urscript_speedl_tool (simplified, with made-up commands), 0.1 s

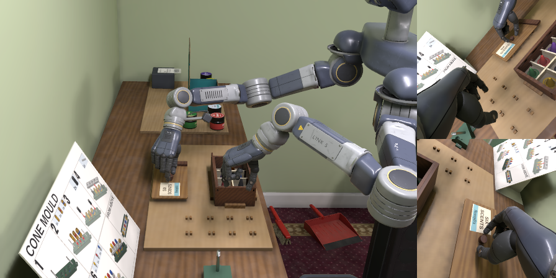R -91 706 1251, 0 100 0, -29 0 -96, 15, tips 15 25 125, 15 68 126, 6 44 74, -10 40 66, -22 39 59. L 99 608 1039, 0 100 0, 97 0 -25, 27, tips 15 -18 125, 15 -76 126, 6 -43 74, -10 -40 66, -21 -39 60. Base. Camera 755, 2 42 91, 100 -4 0

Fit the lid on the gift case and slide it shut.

right: speedl(in_tool([0.003, -0.002, 0.018, 0.00, 0.00, 0.00]), a=5)
right: rq_move(214)
right: set_thumb([0.000, 0.000, 0.000])
right: set_index([0.000, 0.000, 0.000])
right: set_middle([0.000, 0.000, 0.000])
right: set_ring([0.000, 0.000, 0.000])
right: set_little([0.000, 0.000, 0.000])
left: speedl(in_tool([0.000, 0.000, 0.000, 0.00, 0.00, 0.00]), a=5)
left: rq_move(182)
left: set_thumb([0.000, 0.000, 0.000])
left: set_index([0.000, 0.000, 0.000])
left: set_middle([0.000, 0.000, 0.000])
left: set_ring([0.000, 0.000, 0.000])
left: set_little([0.000, 0.000, 0.000])
set_base([0.000, 0.000, 0.00])
